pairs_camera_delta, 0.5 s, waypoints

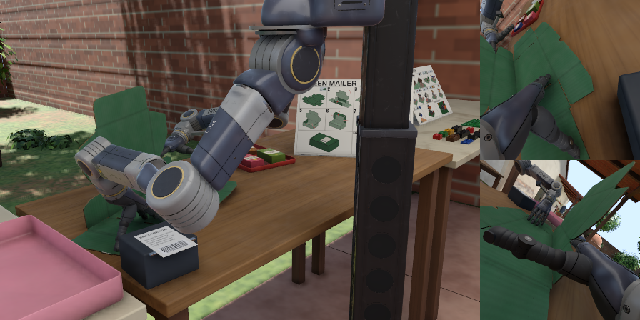R -236 46 1463, -17 97 -16, -44 -22 -87, 96, tips 123 5 34, 19 142 99, 4 153 102, -17 142 101, -38 122 87. L -248 186 1086, -5 99 15, -37 13 -92, 96, tips 18 20 120, 27 -148 91, 4 -161 92, -20 -146 95, -38 -123 86. Base. Camera 1255, -3 -96 -28

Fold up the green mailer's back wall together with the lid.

R: position x=+77 y=+7 z=-25 rotation rx=+9.0 ry=+11.8 rz=-13.5 thumb thumb_x=+0 thumb_y=-1 thumb_z=+0 index index_x=+12 index_y=+5 index_z=-8 middle middle_x=+1 middle_y=+0 middle_z=+0 ring ring_x=+0 ring_y=+0 ring_z=+0 little little_x=+0 little_y=+0 little_z=+0 | L: position x=+2 y=+18 z=+1 rotation rx=-2.7 ry=+0.9 rz=-0.2 thumb thumb_x=-2 thumb_y=-6 thumb_z=+2 index index_x=+0 index_y=+0 index_z=+0 middle middle_x=+3 middle_y=+7 middle_z=+10 ring ring_x=+0 ring_y=+3 ring_z=+4 little little_x=+0 little_y=+1 little_z=+1 | base forward=+0 left=+0 turn_left=+0.0
